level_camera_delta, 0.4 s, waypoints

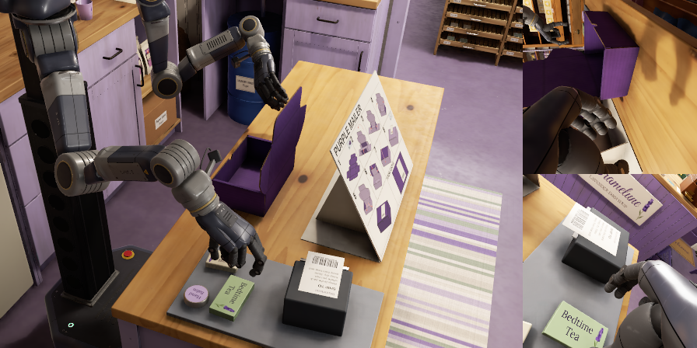R -19 793 801, 0 100 0, 92 0 -39, 69, tips 15 5 124, 24 88 125, 6 89 125, -10 40 66, -21 39 60. L 91 803 1470, 69 67 -27, 37 0 93, 40, tips 15 -19 124, 21 -75 126, 4 -74 125, -13 -74 122, -28 -77 109. Base. Camera 1810, 2 59 81, 100 -4 0

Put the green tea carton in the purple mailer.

R499592498499500499499t500501500i500500500m500500500r500500500l500499501 L500500499500500500499t500500500i500501499m500500499 B500500500
